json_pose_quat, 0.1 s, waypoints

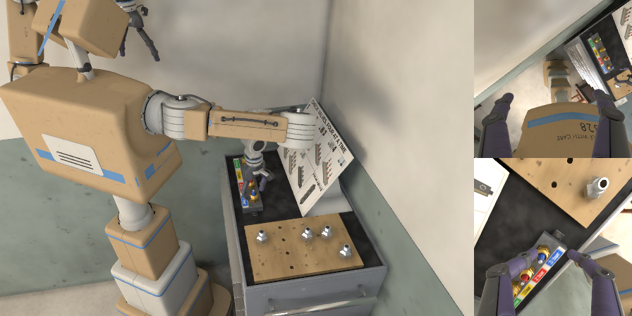R 214 -397 105, 1 1 -100, -91 40 0, 47, tips 0 -33 146, 0 31 147. L 296 60 535, 0 0 -100, 0 -100 0, 126, tips 0 75 146, 0 -74 147. Base. Camera -552 -729 941, 69 36 -63, 42 -91 -6
{"right": {"position": [0.214, -0.397, 0.105], "rotation": [0.004, -0.546, 0.838, 0.001], "gripper": 0.047, "thumb": [0.000, -0.033, 0.146], "index": [0.000, 0.031, 0.147]}, "left": {"position": [0.296, 0.060, 0.535], "rotation": [0.000, -1.000, 0.000, 0.001], "gripper": 0.126, "thumb": [0.000, 0.075, 0.146], "index": [0.000, -0.074, 0.147]}, "base": [0.000, 0.000, 0.000]}

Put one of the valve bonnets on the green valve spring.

{"right": {"position": [0.143, -0.438, 0.102], "rotation": [0.002, -0.617, 0.787, 0.000], "gripper": 0.048, "index": [0.000, 0.032, 0.147]}, "left": {"rotation": [0.000, -1.000, 0.000, 0.000]}, "base": [0.000, 0.000, 0.001]}
